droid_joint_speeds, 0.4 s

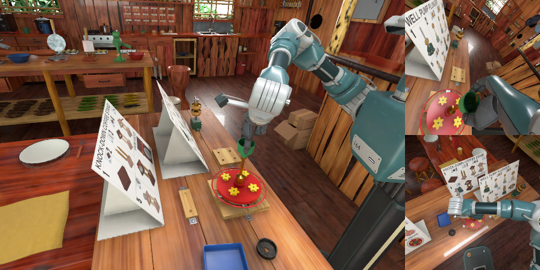R joints 124 2 -114 87 -62 109 -14, 471 23 232, 0 0 -100, -8 -100 0, 46, tips 16 16 124, 24 77 126, 6 77 126, -10 41 57, -22 41 52. Torso joints 683. Base. Camera 587 576 593, 3 -85 -52, -100 -6 4

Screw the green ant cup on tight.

[-0.15, 0.01, -0.21, -0.60, 0.99, 0.05, 1.51, 0.68, 0.000, 0.000, 0.000, 0.000, 0.000, 0.000, 0.000, 0.000, 0.000, -0.001, 0.003, -0.001, 0.000, 0.000, 0.000, 0.003, 0.000, 0.000, 0.000]
